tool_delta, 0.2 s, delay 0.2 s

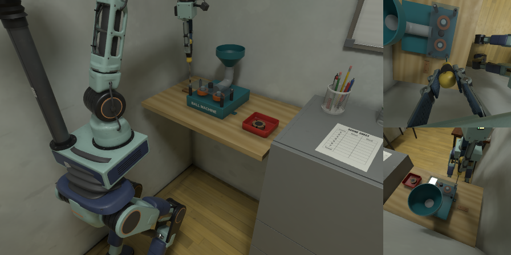R -21 326 1103, 1 100 0, -25 0 -97, 32. Base. Camera 1425, -1 57 82, 100 2 0

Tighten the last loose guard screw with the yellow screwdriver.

R501501500500500428491
